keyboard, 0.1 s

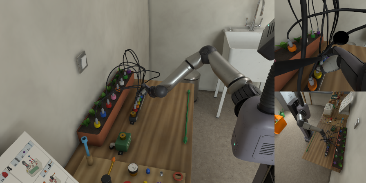R -30 715 1036, -77 63 13, 17 0 99, 14, tips 13 26 105, 20 52 106, 5 54 106, -8 34 55. Base. Camera 808, -3 56 83, 100 5 0

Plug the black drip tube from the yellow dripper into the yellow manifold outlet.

> x11 thumb 0 2 0 index 0 -2 0 middle 0 -2 0
